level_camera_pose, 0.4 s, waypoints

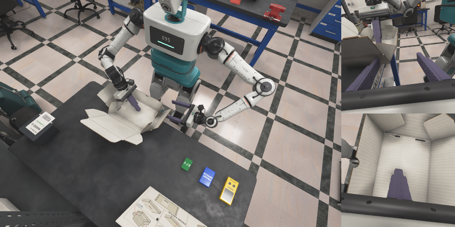R -149 828 531, 41 88 -25, -51 -1 -86, 0. L 41 809 526, -86 24 45, 47 0 88, 100. Base. Camera 847, 5 85 52, 100 -6 0
R463707383541588475449499414000 L510702382414524545547500588100 B500500500

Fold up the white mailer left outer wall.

R462710383541588476449500414000 L503699382421540546551500586100
